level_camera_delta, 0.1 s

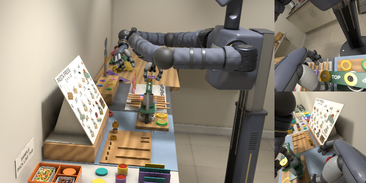R -24 464 1851, 49 73 -47, -69 0 -72, 62, tips 14 8 124, 24 85 125, 6 85 125, -10 40 66, -22 39 60. L 108 504 1773, 0 100 0, -89 0 -45, 56, tips 16 -9 125, 24 -79 125, 6 -79 125, -10 -40 66, -21 -39 60. Base. Camera 1521, 2 31 95, 100 -6 0

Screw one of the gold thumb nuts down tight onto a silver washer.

R500500501t500500500i500500500m500500500r500500500l500500500 L509499511500500500488t499493499i500500500m500501500r500500500l501500499 B500500500
